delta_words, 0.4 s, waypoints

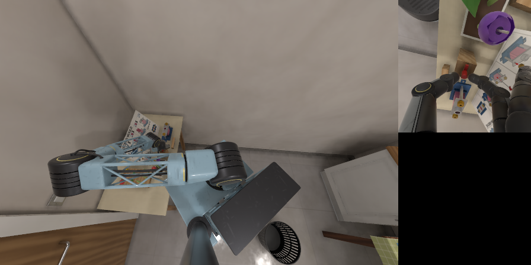R -317 1058 454, -2 98 20, -99 0 -13, 19, tips 0 -24 175, 30 120 161, 0 18 176, -30 122 159. Base. Camera 1184, 0 86 50, 100 0 0

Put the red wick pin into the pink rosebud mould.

R right 1 down 4 tipaway 0 open 7t500498501i500502498m500505502r500502498
